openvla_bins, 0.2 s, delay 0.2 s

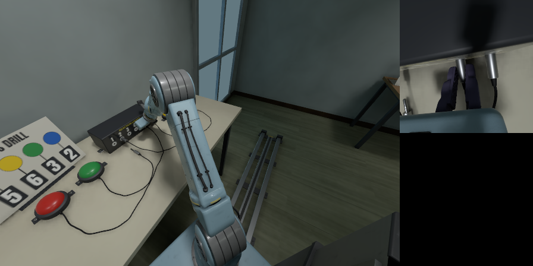R -301 -48 833, -51 40 76, 51 -57 64, 13. Base. Camera 557, 0 -76 -65

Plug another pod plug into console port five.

128 128 128 128 128 128 96 128 128 128
